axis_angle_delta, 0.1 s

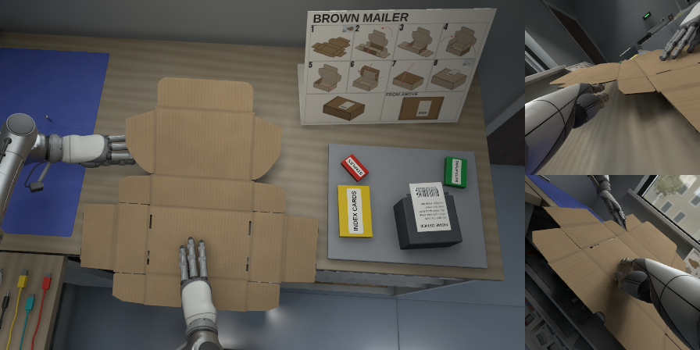R 443 43 832, 26 4 -96, 93 27 26, 46, tips 29 99 107, 28 153 107, 5 169 106, -19 157 104. L 727 259 891, 9 -35 -93, -21 91 -36, 38, tips 30 -105 101, 28 -152 109, 5 -165 110, -19 -156 106. Base. Camera 378 -117 1882, 33 2 -94, 6 -100 0

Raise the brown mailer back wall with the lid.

right position: -0.6 -0.1 0.4; rotation: -0.18 0.98 -0.03 9.6; gripper: 3.3; thumb: 0.0 0.1 0.0; index: 0.0 0.2 -0.4; middle: -0.1 -0.5 0.6; ring: 0.0 -0.1 0.0
left position: -1.3 -0.8 1.2; rotation: 0.13 0.03 -0.99 4.0; gripper: 3.8; thumb: 0.0 0.0 0.0; index: 0.1 -0.3 -0.5; middle: 0.0 0.0 0.0; ring: 0.0 -0.1 0.0
base: 0.0 0.0 0.0
